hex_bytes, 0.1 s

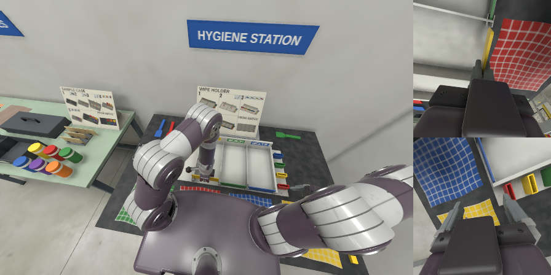R 434 739 149, -40 90 15, 36 0 93, 92. L -6 793 272, -1 100 0, -16 0 -99, 7. Base. Camera 873, 0 81 58, 100 0 0

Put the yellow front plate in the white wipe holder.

80080080080080080006C7FC800815800800800FFF800800800
